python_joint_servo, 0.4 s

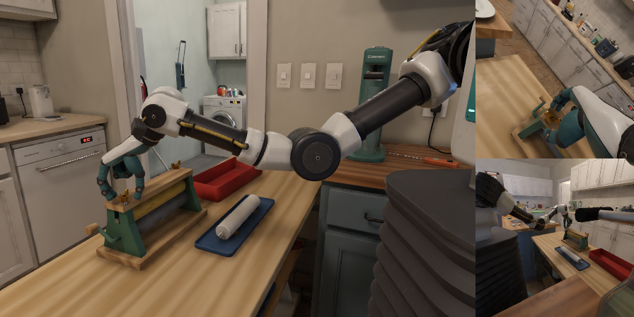R joints 53 -7 61 -9 -75 7, 693 -178 973, 1 0 -100, 100 -6 1, 44, tips 15 17 124, 24 76 125, 7 76 125, -10 40 66, -21 39 59. Torso joints 371. Base. Camera 425 432 1243, 2 -96 -29, -100 -2 0
arm.servo_j([0.916, -0.116, 1.057, -0.158, -1.304, 0.120])
arm.gripper.move(0.044)
arm.move_thumb(0.015, 0.017, 0.124)
arm.move_index(0.024, 0.076, 0.125)
arm.move_middle(0.007, 0.076, 0.125)
arm.move_ring(-0.010, 0.040, 0.066)
arm.move_little(-0.021, 0.039, 0.059)
torso.move(0.371)
base.move(0.000, 0.000, 0.000)

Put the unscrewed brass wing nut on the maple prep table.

arm.servo_j([0.916, -0.116, 1.054, -0.157, -1.304, 0.120])
arm.gripper.move(0.021)
arm.move_thumb(0.015, 0.029, 0.124)
arm.move_index(0.024, 0.064, 0.125)
arm.move_middle(0.007, 0.064, 0.125)
base.move(0.000, 0.000, -0.001)
